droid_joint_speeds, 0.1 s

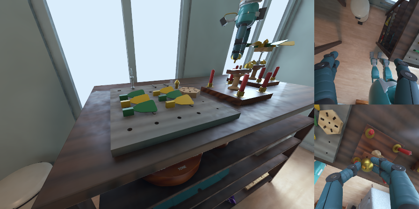R joints 95 121 -75 98 109 -87 74, 368 -566 173, -2 -1 -100, 29 -96 0, 20, tips 0 -20 145, 12 17 146, -12 19 147. L joints 114 74 -53 98 -71 115 -33, 472 243 299, 0 0 -100, 0 -100 0, 126, tips 0 75 145, 12 -74 147, -12 -74 147. Torso joints 408. Base. Head -35 25. Camera 175 -53 169, 74 -52 -42, -57 -82 0

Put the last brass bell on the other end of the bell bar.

[-0.08, 0.01, -0.09, 0.07, -0.01, 0.18, 0.01, 0.96, 0.000, 0.000, 0.000, 0.000, 0.000, 0.000, 0.000, 0.000, 0.000, 0.00, 0.01, 0.00, 0.01, 0.00, 0.00, 0.00, 0.00, 0.000, 0.000, 0.000, 0.000, 0.000, 0.000, 0.000, 0.000, 0.000, 0.000, 0.000, 0.000, 0.00, 0.00, 0.00]
